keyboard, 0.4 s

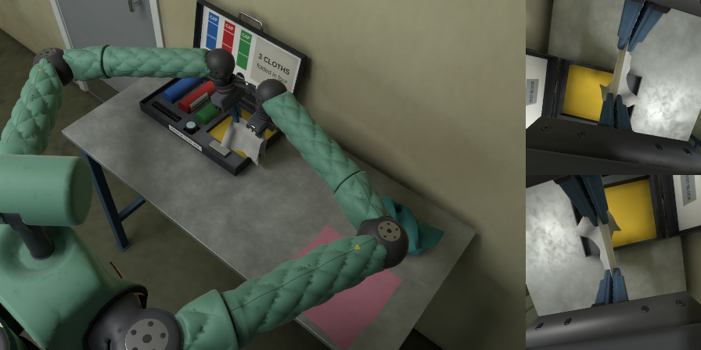R 30 1130 1037, -12 97 22, 64 -9 76, 3. L -43 1128 1098, 23 97 -8, -64 9 -76, 3. Base. Camera 1317, 3 79 61, 100 -3 0

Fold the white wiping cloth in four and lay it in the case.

R> a1 r2 w53 i2 l2 L> a2 r3 w52 i2 l2
